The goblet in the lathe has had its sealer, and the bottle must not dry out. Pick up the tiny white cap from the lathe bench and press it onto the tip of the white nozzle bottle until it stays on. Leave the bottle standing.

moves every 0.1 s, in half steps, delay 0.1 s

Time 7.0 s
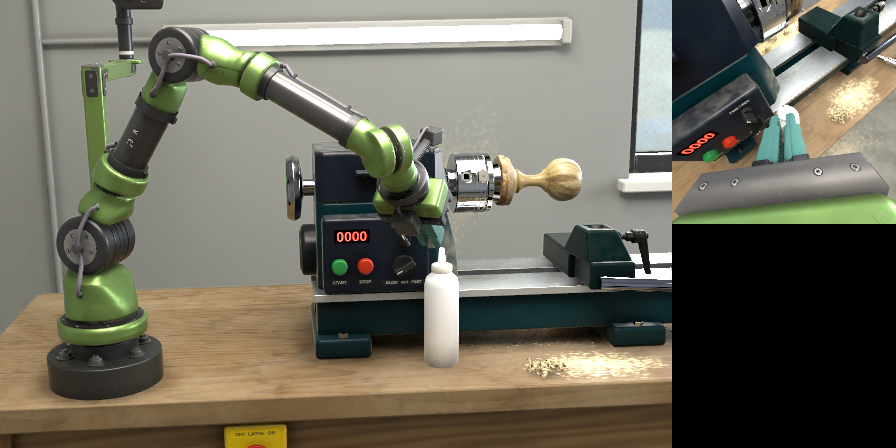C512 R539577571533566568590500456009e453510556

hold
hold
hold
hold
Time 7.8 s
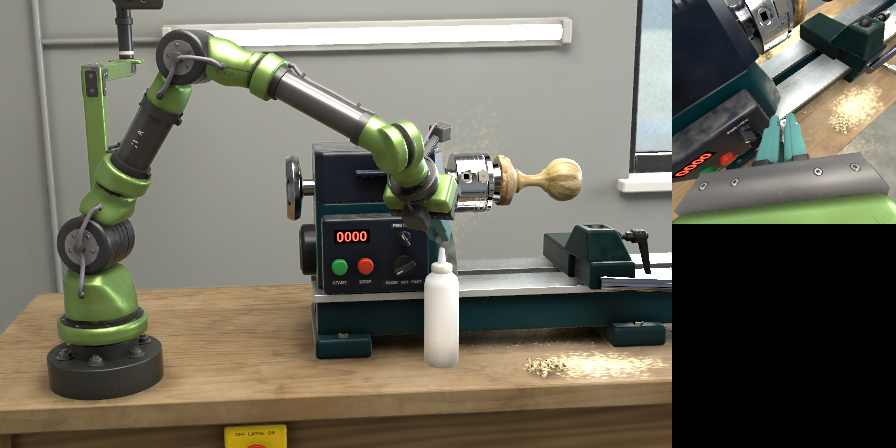C512 R542577576534566567590500456009e454510557

R506510518
R502512510
R501510506
R500510503
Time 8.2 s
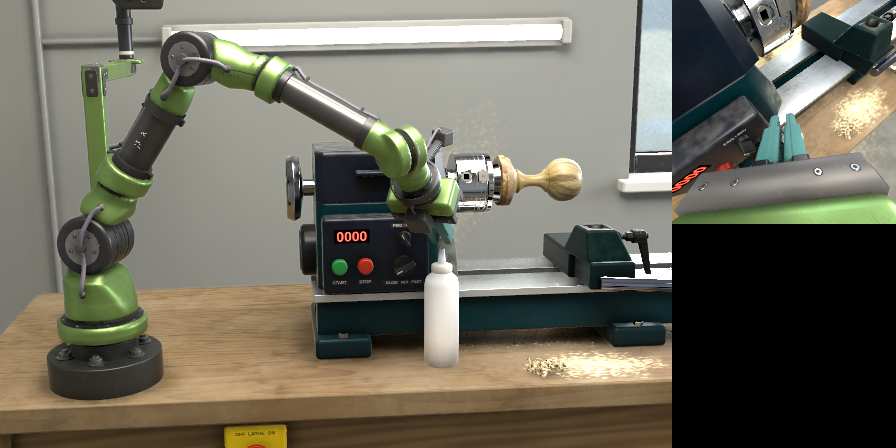C512 R543580579534566567590500456009e455511558

R500510500
R500510500
hold
R500502500
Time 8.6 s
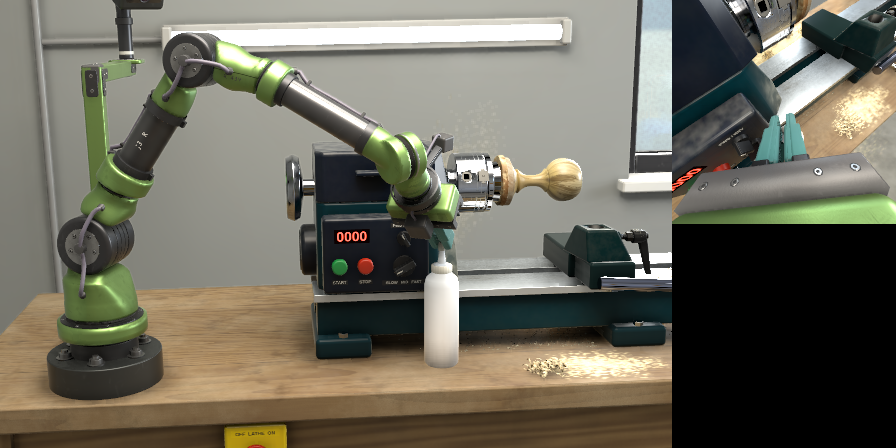C512 R543582579534566568590500456009e455511558

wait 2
R500506500
R500510500
R500512500
R498514499
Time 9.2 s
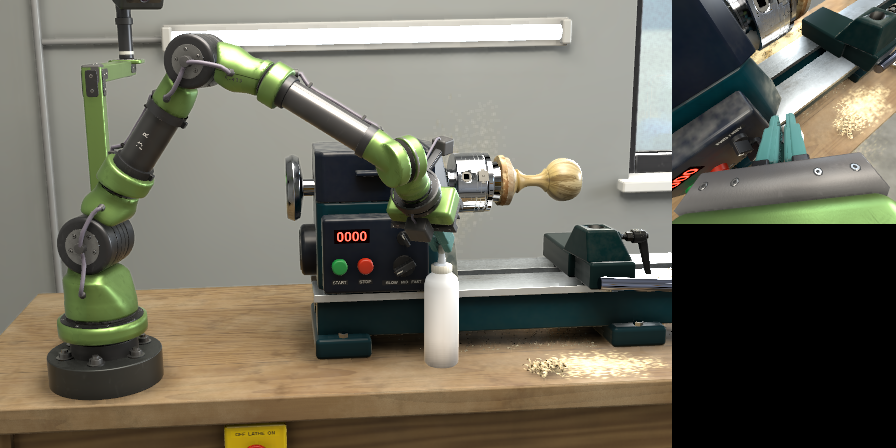C512 R543583579534565568590500456009e456511558

R498518499
R498522499
R500524500
R498522499
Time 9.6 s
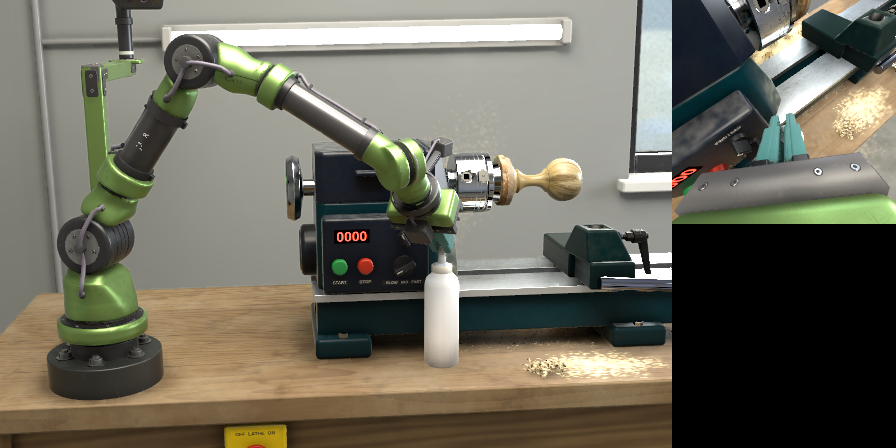C512 R543583579534564568590500456009e456511558

R498514499
R498504499
R500498500
R500492500
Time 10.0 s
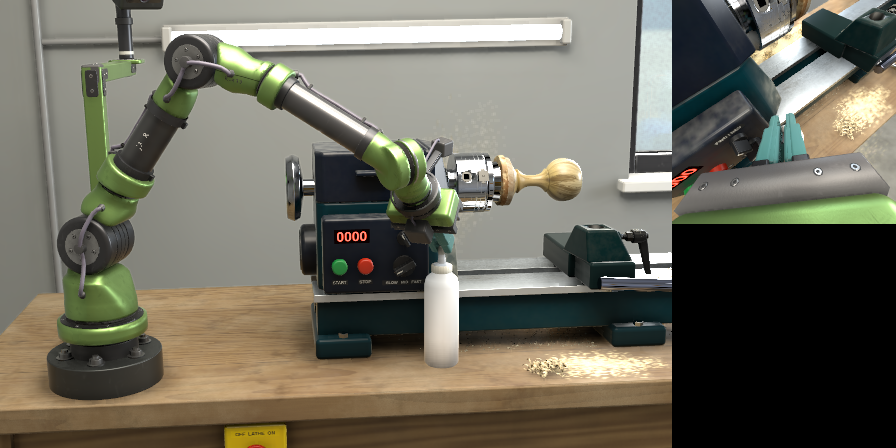C512 R543583579534565568590500456009e456511558

hold
R500494500
hold
hold
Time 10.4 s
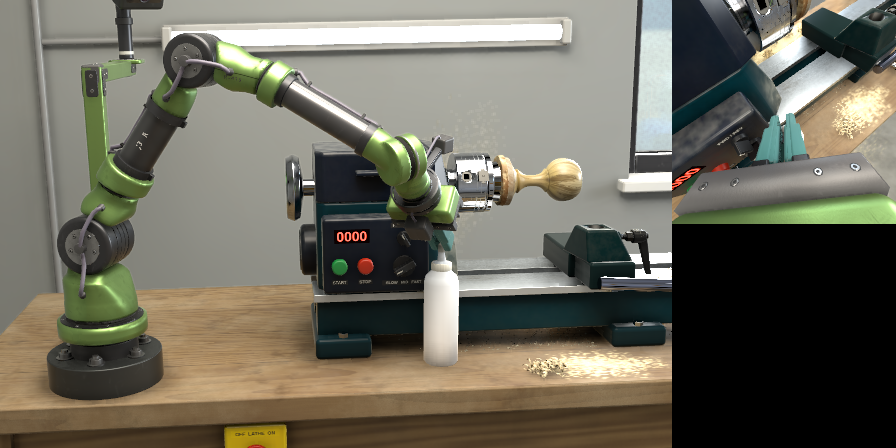C512 R543582579534566567590500456009e456511558

hold
R500504500
R500510500
hold
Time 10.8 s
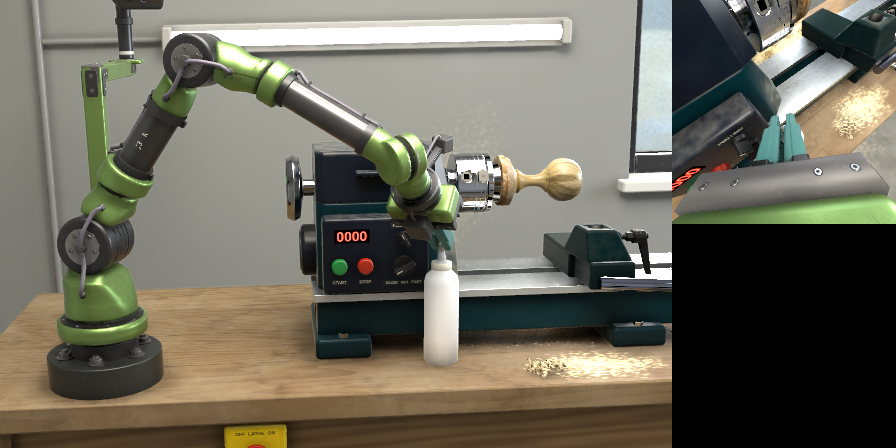C512 R543583579534566567590500456009e456511558

hold
R500502500500500500515
hold
hold
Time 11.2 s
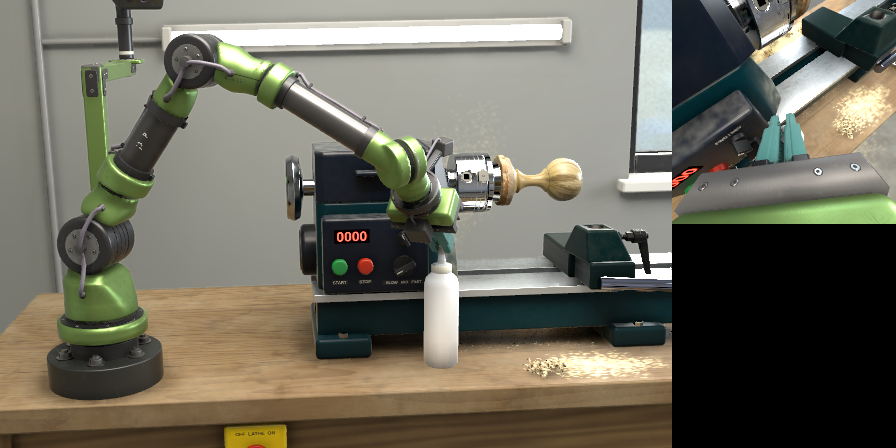C512 R543583579534565568590500456009e456511558

hold
hold
hold
R498498499
